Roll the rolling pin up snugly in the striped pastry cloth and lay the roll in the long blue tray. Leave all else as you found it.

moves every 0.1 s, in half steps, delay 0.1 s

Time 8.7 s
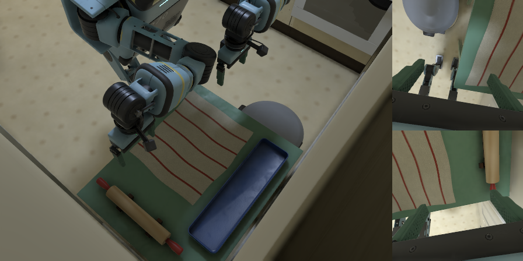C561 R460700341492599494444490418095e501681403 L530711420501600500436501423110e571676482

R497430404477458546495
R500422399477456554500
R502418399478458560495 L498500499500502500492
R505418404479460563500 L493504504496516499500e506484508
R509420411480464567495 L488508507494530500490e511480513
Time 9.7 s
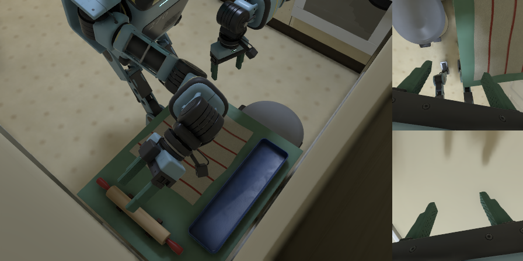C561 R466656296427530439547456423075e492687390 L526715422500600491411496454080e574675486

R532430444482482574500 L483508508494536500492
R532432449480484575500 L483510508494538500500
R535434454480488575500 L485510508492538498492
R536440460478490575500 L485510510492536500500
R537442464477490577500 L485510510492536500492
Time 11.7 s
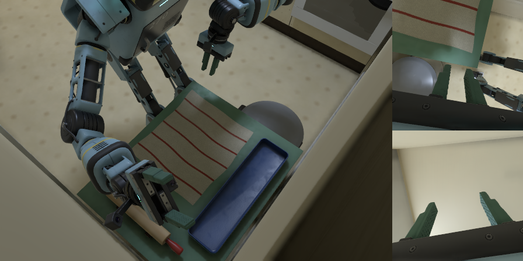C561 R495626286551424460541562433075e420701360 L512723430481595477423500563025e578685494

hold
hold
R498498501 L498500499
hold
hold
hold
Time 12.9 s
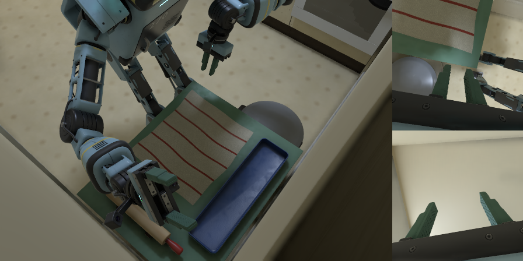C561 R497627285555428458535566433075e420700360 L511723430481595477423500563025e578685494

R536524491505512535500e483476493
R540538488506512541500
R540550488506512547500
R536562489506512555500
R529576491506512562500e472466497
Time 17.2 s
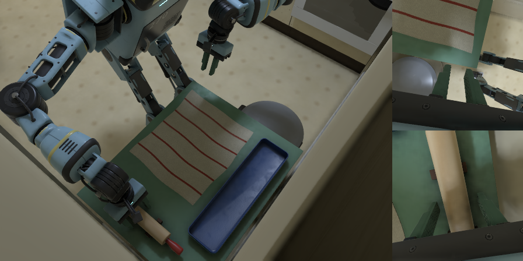C561 R460742309520597485439500421052e389678364 L511723430481595477423500563025e578685494

R500500500500500500460
R500500500500500500490
R500500500500500500490
R500500500500500500490
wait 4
R511466513
R522434527500498500500
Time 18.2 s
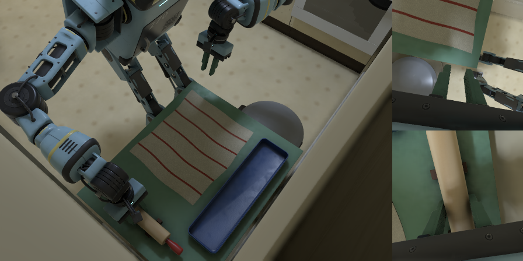C561 R460740310519597485439500421039e388677364 L511723430481595477423500563025e578685494

R529434537498488499500
R534460544500476500500
R536480549500468500500
R540490552501464498500
R539496556502464501500
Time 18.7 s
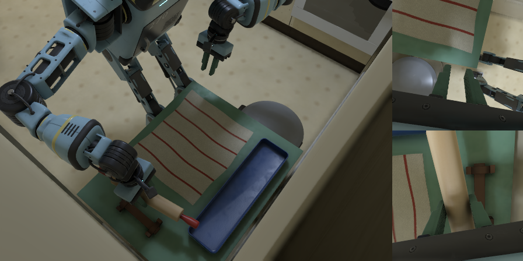C561 R468730321522597488455499411039e388676364 L511723430481595477423500563025e578685494

R539496556502462501500
R539496556500462500500e512496493
R539498556500462500500
R539496556500462500500
R539496556500464500500
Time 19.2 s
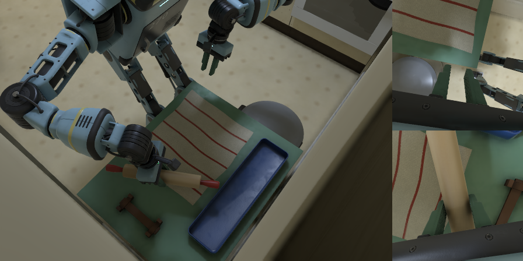C561 R479729336524597497490499401039e392676363 L511723430481595477423500563025e578685494

R537498554501464498500
R535500555501462498500
R533500554500462500500
R530502551500464500500
R528506549502464501500
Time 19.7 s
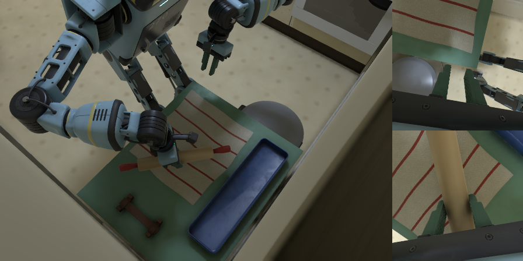C561 R488729351524597505525499403039e398678360 L511723430481595477423500563025e578685494

R526508549502462501500
R524508548500462500500
R521510547500464500500e527502493
R519512546500464500500e529502493
R519514546500462500500e529506493
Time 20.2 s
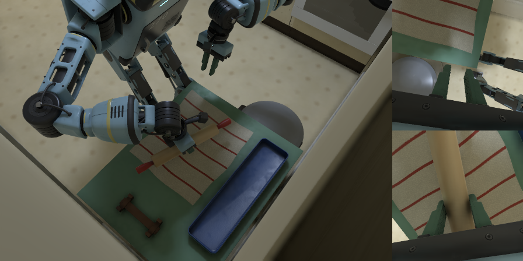C561 R495732364520597514557500418039e406680358 L511723430481595477423500563025e578685494

R517516546500462500500
R516512542500466500500
R512506526500480500500
hold
hold
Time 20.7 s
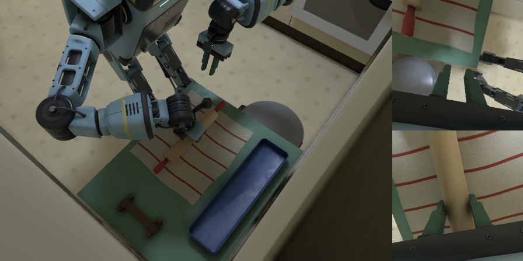C561 R498735374515597519577500437039e413682357 L511723430481595477423500563025e578685494

R499498498501500498500
hold
R500498500500500500500
R499502502
R493522502
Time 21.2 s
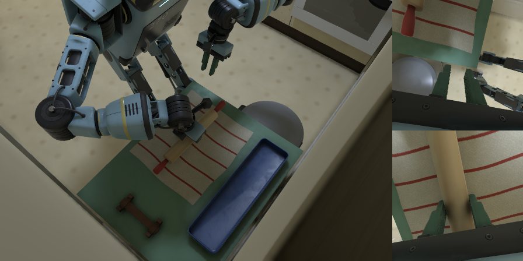C561 R498735374516597519577500437039e413682357 L511723430481595477423500563025e578685494

R486544505
R489546503
R496534501
R500518500
hold
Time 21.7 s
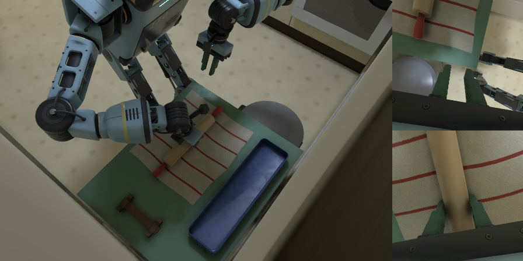C561 R496744375516597519577499437039e411685357 L511723430481595477423500563025e578685494

hold
hold
R501506498500500500518
R501498498 L497502497
R498468499 L480510482
R492438500498500501490 L461520469
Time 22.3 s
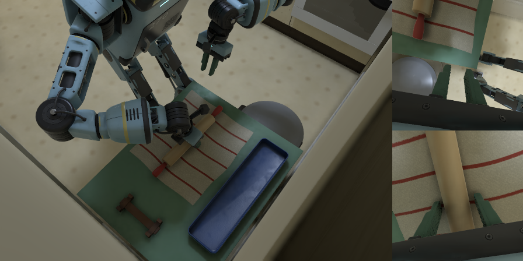C561 R496741375516597519577500437057e411684357 L510724429481595477423500563025e577686492

R462446496492500506500 L452526462501500498500
R431468494489500511486 L453528458
R413488493486500513500 L456528457
R407498492484500514489 L460530458
R407506492481500516500 L460532456e460510464
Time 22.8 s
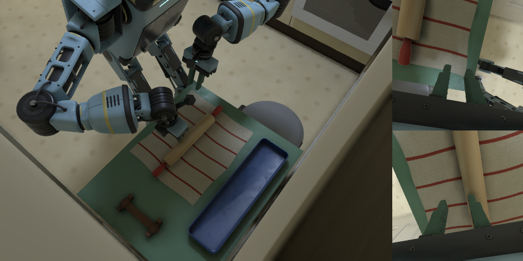C561 R478734373507599508577499437025e398679360 L498732417482596478423500563025e566690479

R412512497484500514500 L462532457e458508464
R431530508491500510500 L462534455e457512466
R454542517 L465532460
R478528513 L478518473
R495510505
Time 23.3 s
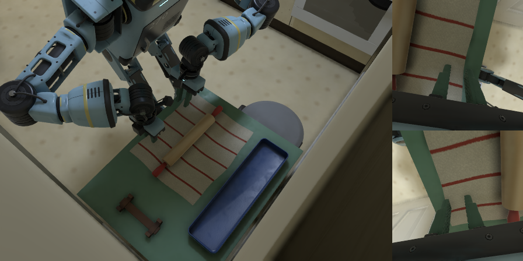C561 R462740374500600500577500437025e387677365 L489739407482596478423500563025e557692472

hold
hold
hold
hold
R501512498 L503512497
R502526499 L508526494
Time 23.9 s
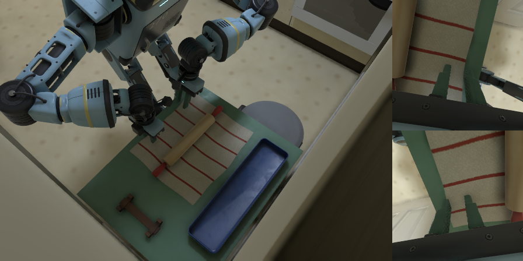C561 R462741375500600500577500437025e386677365 L489740407482596477423500563025e556692471

R502532499 L508532494
R502528499 L508526494
R500516500 L505516495
hold
R500508500
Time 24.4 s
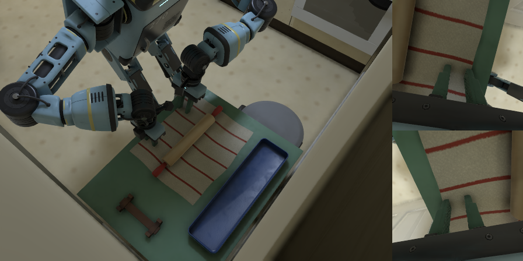C561 R463746374500600500577500437025e387679365 L490746405482596477423500563025e555696472

hold
L500504500
L500506500
L500508500
hold
L500510500
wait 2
R500508500500500500492 L501508498500500500493
R501508498500500500490 L502506499500500500490
R503506497500500500493 L502506499500500500490
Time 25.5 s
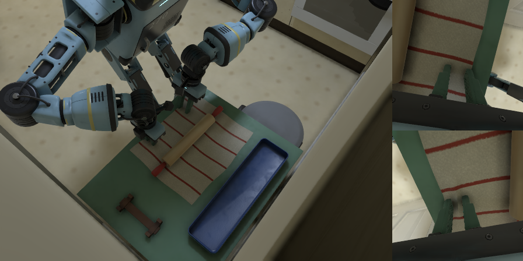C561 R463746374500600500577500437015e388679365 L490746405481595477423500563025e556696472

R503506497500500500492 L503506497
R503508497 L503506497501500498490
L503506497501500498493
hold
L502506499502500501497
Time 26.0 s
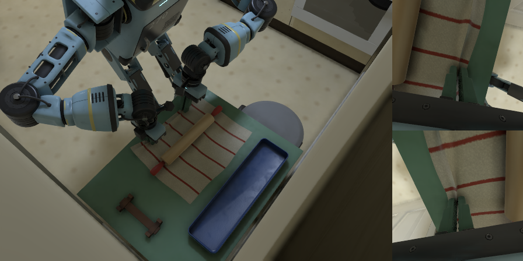C561 R463746374500600500577500437005e388679365 L491746405481596477423500563006e555696472

R501506496500500500495
hold
hold
hold
R492500506501500502500 L492498506503500503500
R484492512505500505500 L484490514505500505500
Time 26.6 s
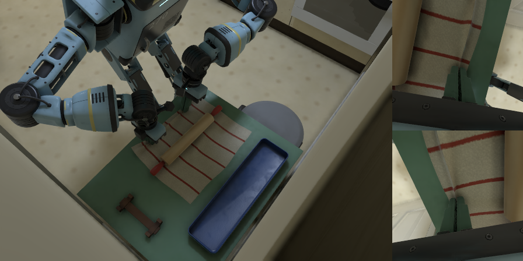C561 R463746374499600500577501437002e388679365 L491746405480596478423498563002e555696472

R479484517506500508500 L477482517507500506500
R479480517506500508500 L479480517507500506500
R487488511505500505500 L487488511503500505500
L497498503501500502500
hold
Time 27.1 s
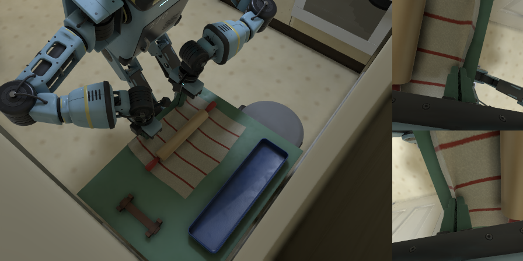C561 R459743377494600505577507437002e386678365 L487742408476595482423493563002e555696472

L500500500
hold
hold
hold
R503496497 L503498497
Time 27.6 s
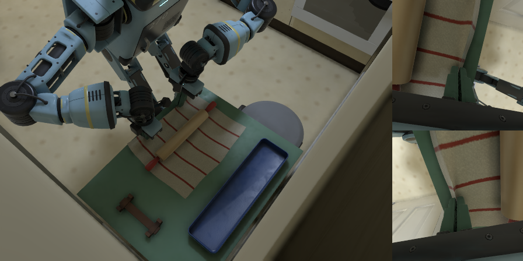C561 R459743377494600505577507437002e387678365 L487742408476595482423492563002e555696472

R519480484497500497500 L518480486497500495500
R537464471494500492500 L534462472494500492500
R545462462492500492500e524492488 L545460462492500492500e509462496
R548468459493500494500 L548468459493500494500
R550476460 L549478457
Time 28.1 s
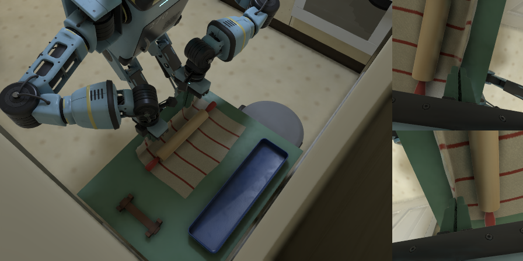C561 R468735370499600500577500437002e392677363 L496734401481596477423500563002e557689471

R550484460 L549486457
R548492459501500498500 L548492459
R548498461 L543498462
R540510467 L538510467
R532520473 L532522473
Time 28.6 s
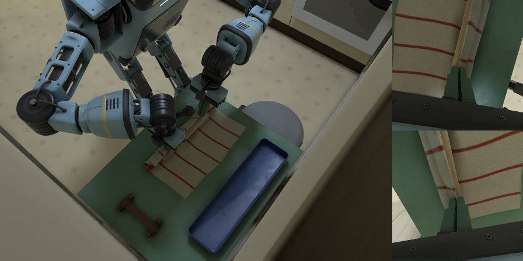C561 R480733360500600500577500437002e402678359 L507733391481596478423499563002e556687470

R521530483 L521530483
R511532490498500499514 L511532490501500498513
R508522492 L508520492
R511508490500500500518e511496497 L510508492500500500524
R516492486 L516492486
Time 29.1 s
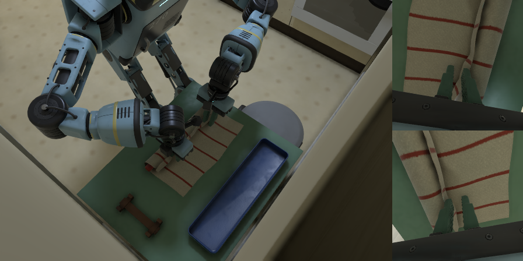C561 R486739356500600500577500437030e409681358 L512739387481596478423500564029e554690470

R519478484 L519480484
R508464494 L508464494e503474497
R495454511 L497452512498500499510
R491464547 L500456546
R497482582499500502497 L510468577500500500510
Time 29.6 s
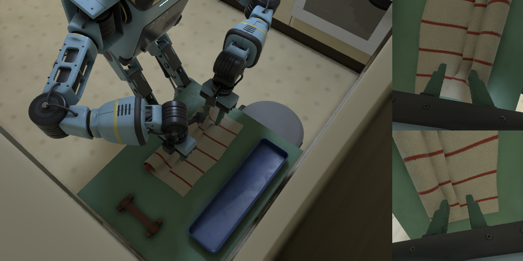C561 R487731358500600500577499437030e410678357 L514729390481596477423500563040e558685471

R501496596504500507507 L521472593
R502504592511500511497 L520474594502500501510e562492560
R501514575515500514500 L518474594e558490563
R498522553514500516500 L516474595502500501510e551492564
R499528529510500511500 L518474594e547492564
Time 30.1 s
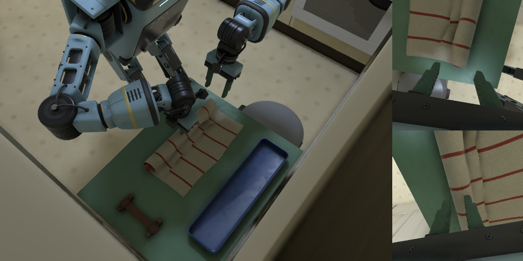C561 R486733380490599508577513437024e417680356 L519722415482595477422501563070e574683488

R499530510 L518476588
R499518502 L510484556
hold
hold
L501502498
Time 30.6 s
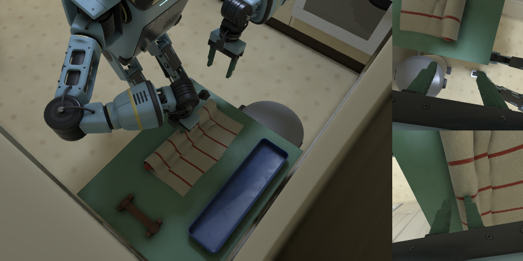C561 R486736381489599509577514437024e418682356 L521718427482596477422500563070e580683497

hold
hold
R516510486
R535512470
R543514462499500498500e532500498
R546512461495500495500
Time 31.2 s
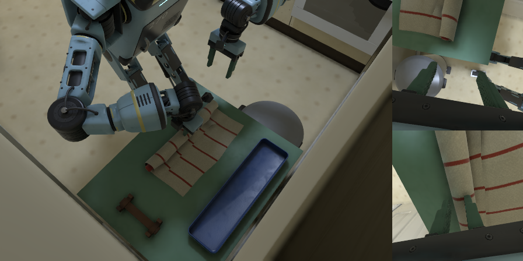C561 R491736377489599509576514437024e423682356 L521719427481596477423500563070e580683497

R546504461490500489500
R546510461489500487500
R548512459487500486500
R545510462489500487500
R531494475
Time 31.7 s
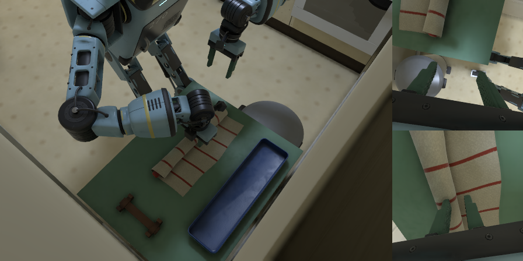C561 R503736368497600502577503437024e428682356 L521719427482596477423500563070e580683497

R510474492500500500500
R473472522506500508500
R441484550511500513500e468488497
R423494562511500513500e459488499
R426496561511500513500
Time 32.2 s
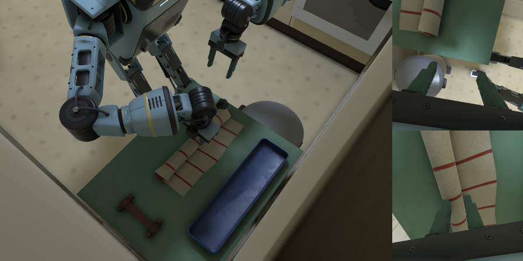C561 R500732370495600504577507437024e427680356 L521719427481596477423500563070e580683497

R455498538508500508500
hold
R499500502
R500500500
R503502497
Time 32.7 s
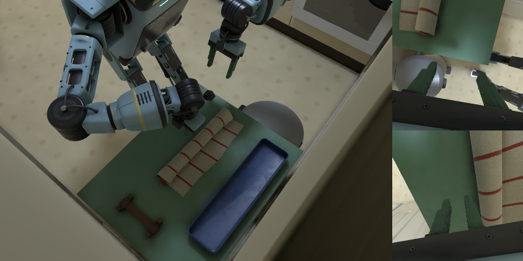C561 R490732378489599509576515437024e421680356 L521719427481596477423500563070e580683497

R519516482
R537528469
R545524462
R545512462
R543510464
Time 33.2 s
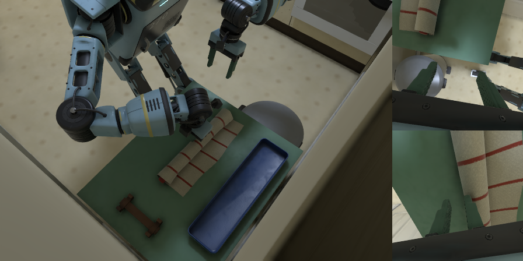C561 R497735372488599510576515437024e427682356 L521719427482596477423500563070e580683497

R545514464
R545514464499498498500
R545514464497498495500
R545512464494500492500e530498504
R548506461489500489500
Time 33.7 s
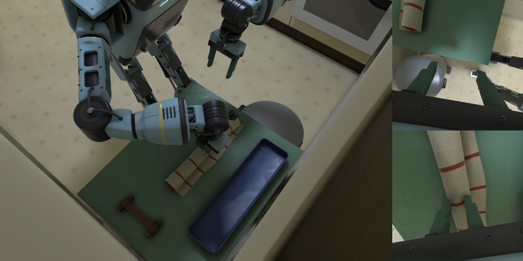C561 R510736361491599508577512437025e439682357 L521719427482596477423500563070e580683497

R550512460487500486500
R547512463488500484500
R534496474
R515478490501500498500
R478474519505500505500
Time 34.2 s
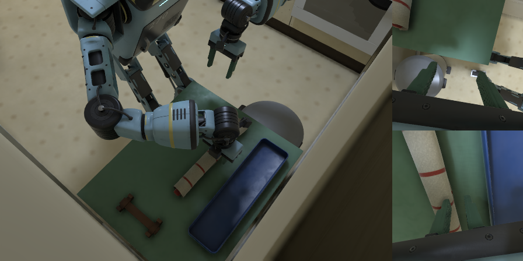C561 R521735353500600500578500437024e444681358 L521719427481596477422500563070e580683497

R441484548509500513500
R423494564512500516500e453494491
R425496563513500514500
R452498539508500510500
hold
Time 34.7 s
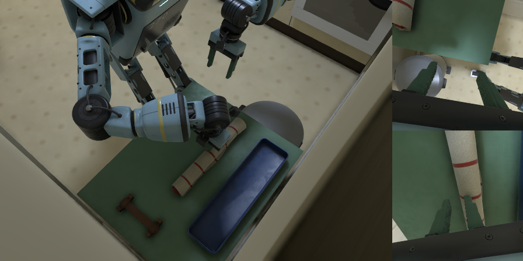C561 R505732365489599508577513438024e434680356 L521719427481596477423500563070e580683497

hold
R500500500502500501500
hold
hold
hold
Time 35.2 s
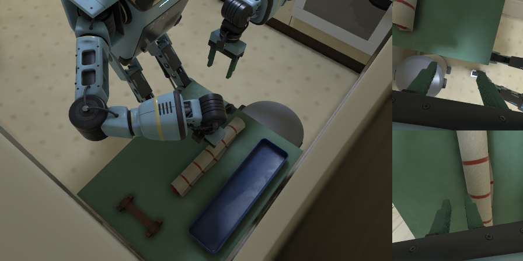C561 R505732366488599509577515438024e434680356 L521719427481596477423500563070e580683497

hold
hold
hold
hold
hold
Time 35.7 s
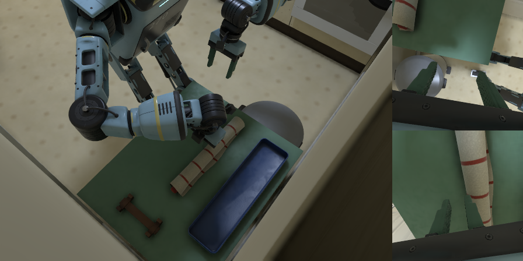C561 R505732366488599509577515438024e434680356 L521719427481596477423500563070e580683497

hold
hold
hold
hold
hold
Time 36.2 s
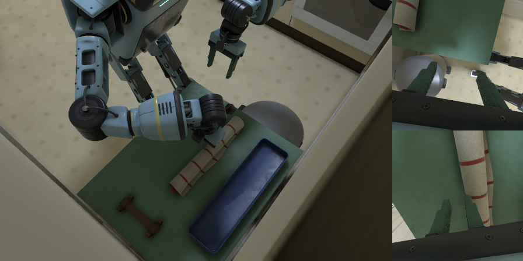C561 R505732366488599509577515438024e434680356 L521719427481596477423500563070e580683497

hold
hold
hold
hold
hold
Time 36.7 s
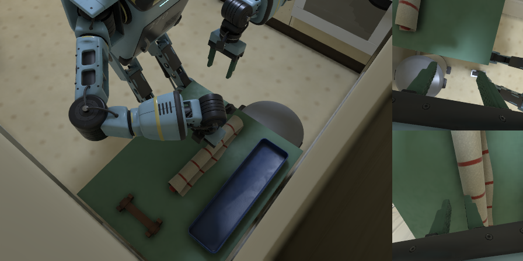C561 R505732366488599509577515438024e434680356 L521719427481596477423500563070e580683497

hold
hold
hold
hold
hold
